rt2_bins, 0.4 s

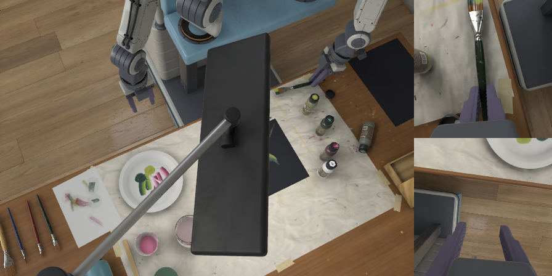R 425 -437 873, 1 0 -100, 4 -100 0, 45. L 537 112 775, -4 -26 -97, -98 18 0, 9. Camera 956 -507 1903, -32 17 -93, 44 90 2

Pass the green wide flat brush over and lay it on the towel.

0 146 142 145 129 117 174 112 131 92 164 128 128 112 255
